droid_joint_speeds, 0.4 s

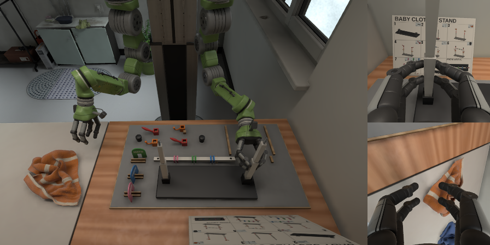R joints 20 -13 51 99 53 -139 48, 500 -350 117, 44 -16 -89, 86 -21 46, 40, tips 18 -28 147, 18 28 147, -18 28 147, -18 -28 147. L joints 19 -29 61 75 45 -41 67, 645 308 149, 98 0 -22, 0 -100 1, 13, tips 19 16 145, 18 -14 144, -18 -14 144, -18 15 145. Torso joints 595. Base. Camera 999 80 786, -66 -2 -75, -2 100 -2

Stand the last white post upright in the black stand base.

[0.00, 0.00, 0.00, 0.00, 0.00, 0.00, 0.00, 0.68, 0.000, 0.000, 0.000, 0.000, 0.000, 0.000, 0.000, 0.000, 0.000, 0.000, 0.000, 0.000, 0.00, 0.03, -0.08, -0.03, 0.05, 0.08, -0.11, 1.00, 0.000, 0.000, 0.000, 0.000, 0.000, 0.000, 0.000, 0.000, 0.000, 0.000, 0.000, 0.000, 0.000, 0.000, 0.000, 0.000]
